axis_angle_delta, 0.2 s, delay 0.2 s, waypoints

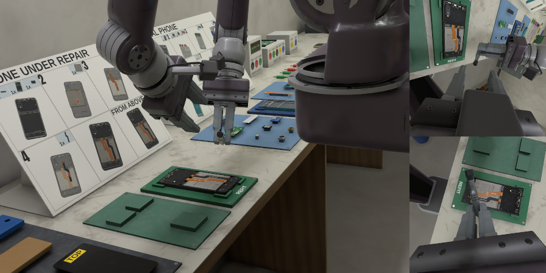R 382 -88 84, -11 52 -84, 91 39 12, 11. L 370 28 175, 1 -74 -67, 1 -67 74, 44. Base. Camera -75 730 428, 49 -80 -34, -87 -49 -9

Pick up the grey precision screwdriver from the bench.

right position: -0.9 1.5 1.3; rotation: 0.36 0.33 -0.87 17.3; gripper: 0.0
left position: 0.0 0.0 0.0
base: 0.0 0.0 0.0
